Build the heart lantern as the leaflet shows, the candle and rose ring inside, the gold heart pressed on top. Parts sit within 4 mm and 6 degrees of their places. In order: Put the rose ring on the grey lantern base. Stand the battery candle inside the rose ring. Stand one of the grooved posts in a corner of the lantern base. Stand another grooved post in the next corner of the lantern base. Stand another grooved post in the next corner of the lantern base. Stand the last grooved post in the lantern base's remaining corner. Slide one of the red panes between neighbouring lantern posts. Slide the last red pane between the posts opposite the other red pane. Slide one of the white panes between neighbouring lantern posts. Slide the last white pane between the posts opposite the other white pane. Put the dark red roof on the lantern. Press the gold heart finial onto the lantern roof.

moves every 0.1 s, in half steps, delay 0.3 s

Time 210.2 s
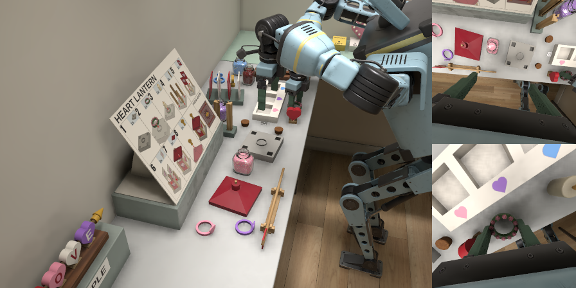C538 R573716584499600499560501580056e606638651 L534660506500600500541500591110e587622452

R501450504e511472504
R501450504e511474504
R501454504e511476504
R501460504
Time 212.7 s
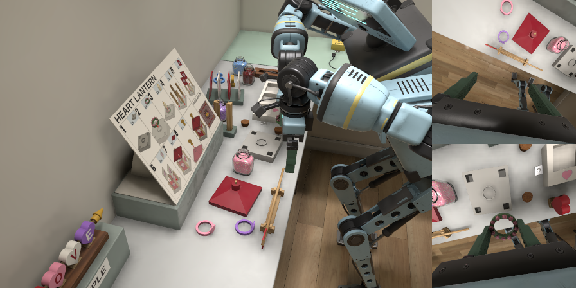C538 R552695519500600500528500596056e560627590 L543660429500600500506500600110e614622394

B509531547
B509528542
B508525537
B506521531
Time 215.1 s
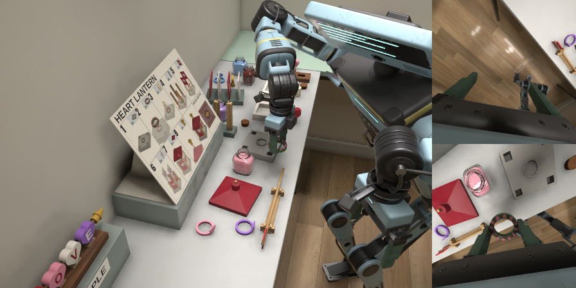C538 R542695495500600499558500581056e540622570 L570660372500600500477500597110e645622361

R478514579500542500500e518540577
R482524561503532500500
R488536540503520500500
R493544523502512499500
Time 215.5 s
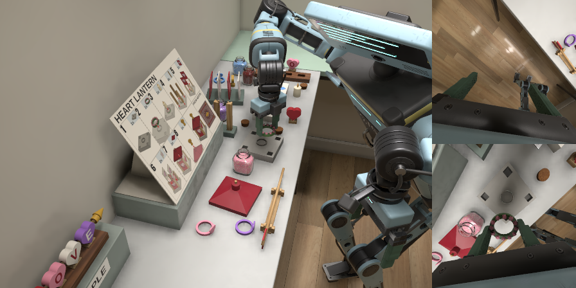C538 R536696516500600499584500554056e544627592 L570660372500600500477500597110e645622361

R497548512500506500500
R497544505
R500532503
R500518500
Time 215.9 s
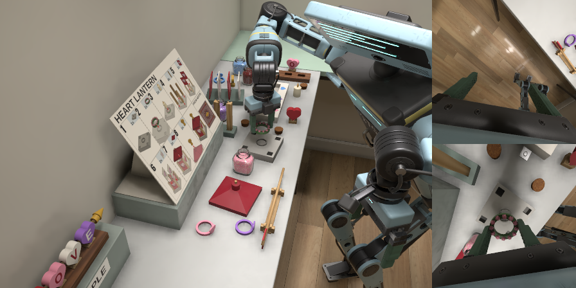C538 R533703526501600500593499538056e546634600 L570660372500600500477500597110e645622361

R500508500
hold
hold
hold
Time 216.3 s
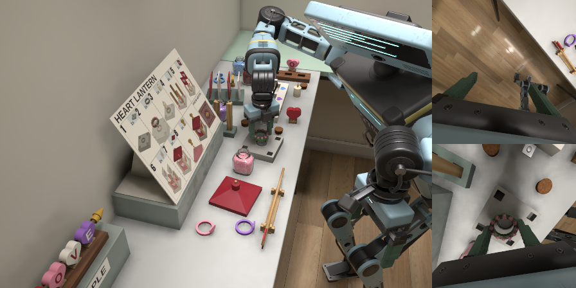C538 R533711526500600500593500537056e545638601 L570660372500600500477500597110e645622361

hold
R503506498500502500500
R505512496500504500500
R506514495e497496492
R505512496500502500500e498494494
R503508498e498502497
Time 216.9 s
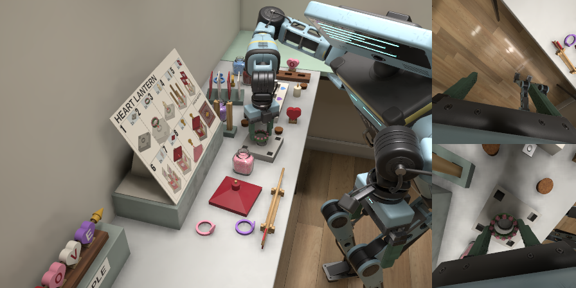C538 R533712526500600500593500536056e544639600 L570660372500600500477500597110e645622361

R501508502
R501508502
R500508500
R500508500
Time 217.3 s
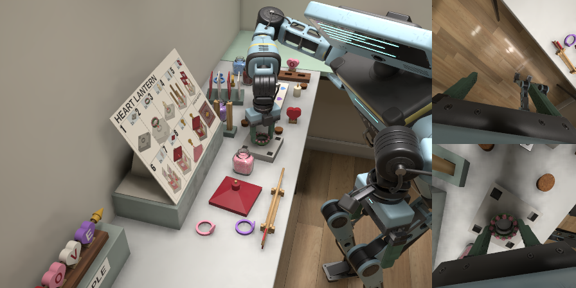C538 R534714525500600500594500535056e544639599 L570660372500600500477500597110e645622361

R500510500
R500510500
R500508500
hold
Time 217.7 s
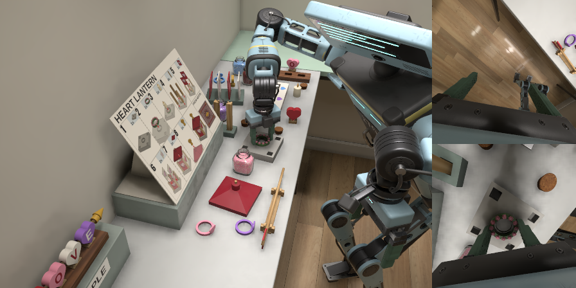C538 R534716526500600500594500535056e544639599 L570660372500600500477500597110e645622361

R500504500
hold
hold
R500504500500500500511
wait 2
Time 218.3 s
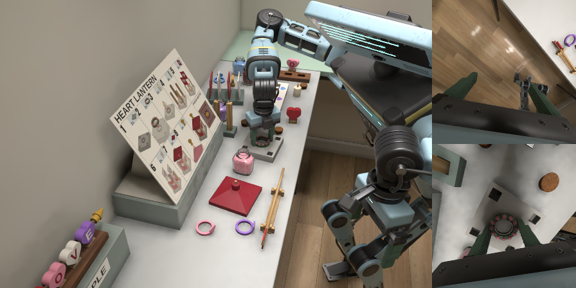C538 R534717526500600500594500535056e543640599 L570660372500600500477500597110e645622361

hold
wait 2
R499478498
R498452501
R499430506
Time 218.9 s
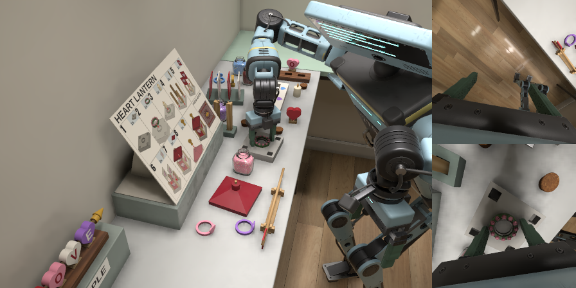C538 R534717526500600500594500535067e543640599 L570660372500600500477500597110e645622361

R502422512e521464514
R502432524502498499500
R504452543502496499500
R508474571500494500500e543526570
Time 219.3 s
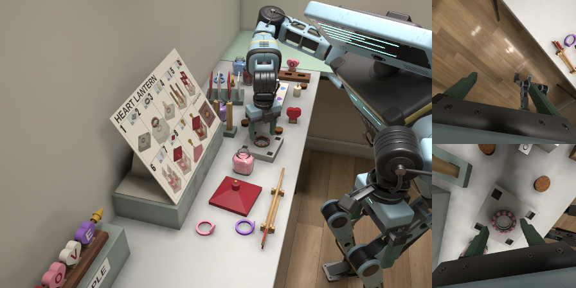C538 R534708526500600500594500535067e545637601 L570660372500600500477500597110e645622361

R512486595500494500500e560544588
R518496606500494500500
R524498607500492500500
R528500606502492499500
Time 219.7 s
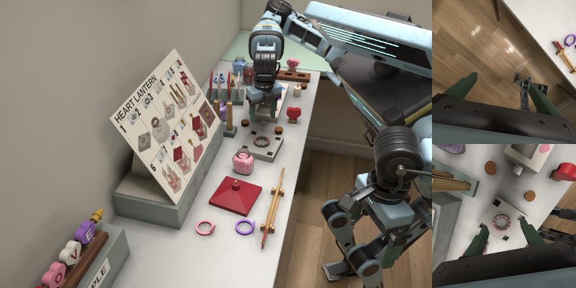C538 R535697536500600500593500537067e553635611 L570660372500600500477500597110e645622361

R534500606502492499500
R540500604502492499500
R547500601502492499500
R553500598500492500500e617556537
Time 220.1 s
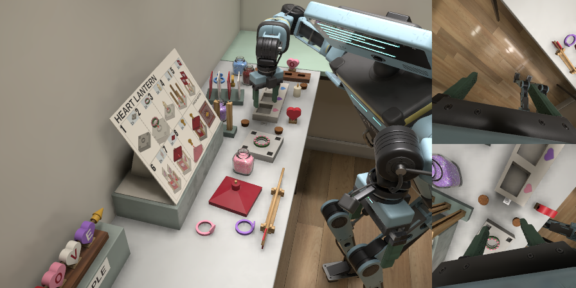C538 R540696559500600500591500542067e571646630 L570660372500600500477500597110e645622361

R556500596500492500500e624546527
R564502593502492499500e628532516
R568502589502492499500e631516503
R572498584500492500500e640500493
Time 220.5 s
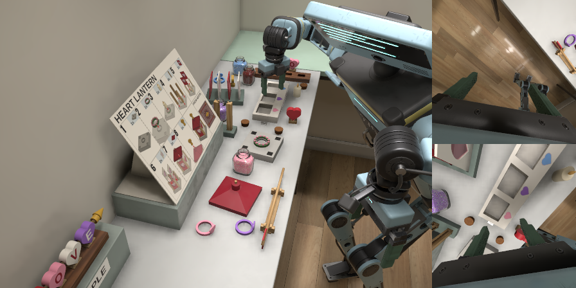C538 R550696581500600499588501548067e596660641 L570660372500600500477500597110e645622361

R574500579500492500500e642482479 Le501496502
R570506569502492499500e630468471
R561510557502494499500e608464465
R543514538e579470470
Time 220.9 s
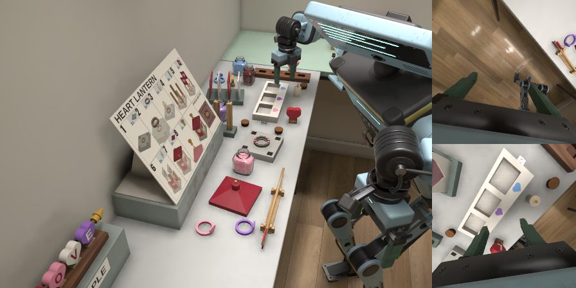C538 R564696601500600499585501553067e626664642 L570660372500600500477500597110e645622361

R528518526501498502500e550486476
R517516515
R512510508500498500500
R505504503
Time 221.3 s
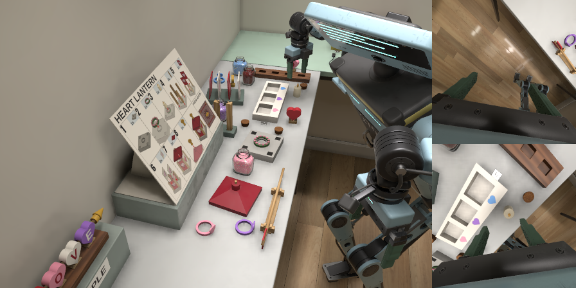C538 R578699614500600500582500557067e652657634 L570660372499600500477500597110e645621362

hold
hold
hold
hold
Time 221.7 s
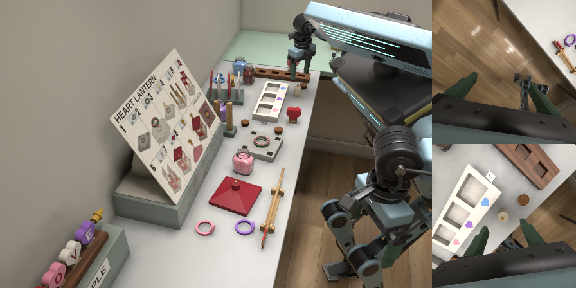C538 R580701616499600500582500558067e655657633 L570660372500600500477500597110e645621362

R497514500500500500488
R496528501
R497540500
R497546500
R499550498e497508500
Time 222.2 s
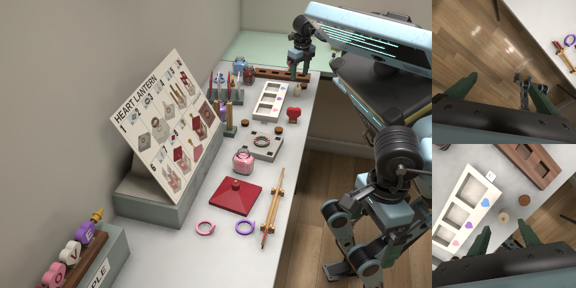C538 R579703616499600500582501558055e655657633 L570660372500600500477500597110e645621362

R500550500e497510500
R500542500500500500500e500508500
R500532500e496502501
R500522500e496500501
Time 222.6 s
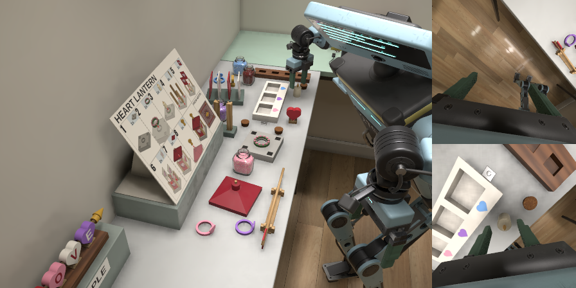C538 R579715616500600500582500558055e654659633 L570660372500600500477500597110e645621362

R501516502e497500500
R501512502e499504498
R500506500
hold
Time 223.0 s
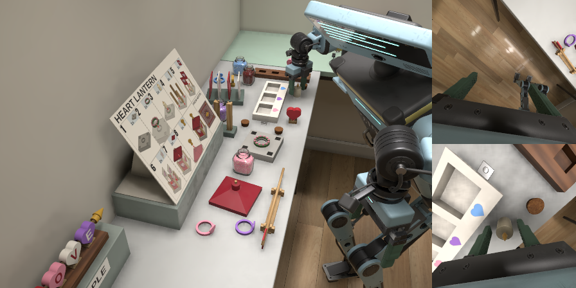C538 R579720616500600500582500558055e654659633 L570660372500600500477500597110e645621362

R500500500
hold
hold
R500500500500500500473
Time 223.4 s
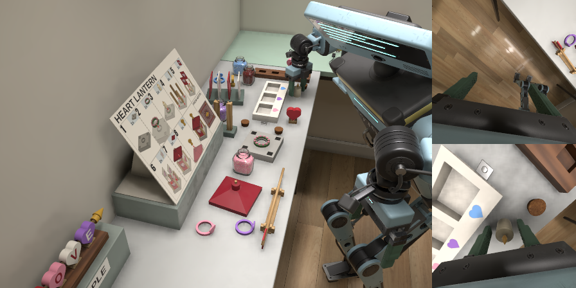C538 R579721616499600500582501558055e654659633 L570660372500600500477500597110e645621362

hold
hold
hold
hold
hold
